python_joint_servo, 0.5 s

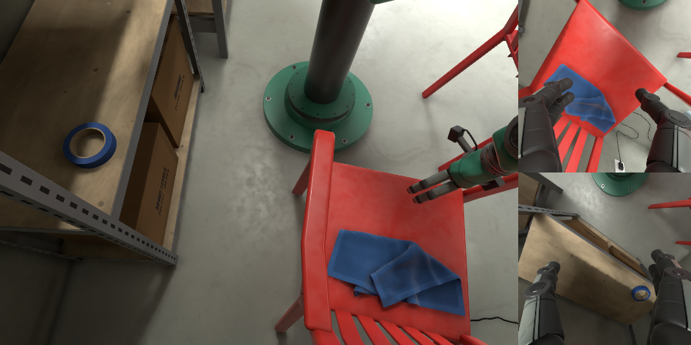R joints -21 9 -4 24 8 19 -88, 533 0 910, 0 0 -100, -30 95 0, 126, tips 0 -75 146, 12 74 147, -12 74 147. L joints 78 17 9 29 -21 7 -65, 130 665 642, 7 -12 -99, -99 -11 -5, 90, tips 0 54 146, 12 -53 147, -12 -53 147. Camera 567 764 1226, -13 -38 -91, -95 31 1
right.servo_j([-0.361, 0.152, -0.066, 0.426, 0.142, 0.329, -1.532])
right.gripper.move(0.126)
right.move_thumb(0.000, -0.075, 0.146)
right.move_index(0.012, 0.074, 0.147)
right.move_middle(-0.012, 0.074, 0.147)
left.servo_j([1.363, 0.295, 0.159, 0.499, -0.374, 0.128, -1.141])
left.gripper.move(0.090)
left.move_thumb(0.000, 0.054, 0.146)
left.move_index(0.012, -0.053, 0.147)
left.move_middle(-0.012, -0.053, 0.147)

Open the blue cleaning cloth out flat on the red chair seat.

left.servo_j([1.248, 0.271, 0.203, 0.459, -0.098, 0.215, -0.739])
